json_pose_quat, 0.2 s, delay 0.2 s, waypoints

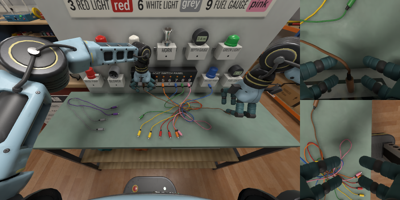R 375 -321 174, -1 0 -100, -100 8 1, 26, tips 19 -21 109, 19 21 109, -19 21 109, -19 -21 109. L 560 37 106, 2 0 -100, 7 100 0, 36, tips 19 26 110, 19 -26 110, -19 -26 111, -19 26 110. Base. Head 0 48. Camera 133 -2 502, 67 0 -75, 0 -100 0
{"right": {"position": [0.375, -0.321, 0.174], "rotation": [0.002, 0.676, -0.736, -0.002], "gripper": 0.026, "thumb": [0.019, -0.021, 0.109], "index": [0.019, 0.021, 0.109], "middle": [-0.019, 0.021, 0.109], "ring": [-0.019, -0.021, 0.109]}, "left": {"position": [0.560, 0.037, 0.106], "rotation": [0.010, 0.033, 0.999, 0.001], "gripper": 0.036, "thumb": [0.019, 0.026, 0.110], "index": [0.019, -0.026, 0.110], "middle": [-0.019, -0.026, 0.111], "ring": [-0.019, 0.026, 0.110]}, "base": [0.000, 0.000, 0.000], "head": [-0.001, 0.838]}

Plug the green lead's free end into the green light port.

{"right": {"position": [0.374, -0.320, 0.174], "middle": [-0.019, 0.020, 0.110], "ring": [-0.019, -0.020, 0.110]}, "left": {"rotation": [0.014, 0.022, 1.000, 0.002], "gripper": 0.035, "ring": [-0.019, 0.027, 0.110]}, "head": [-0.018, 0.828]}
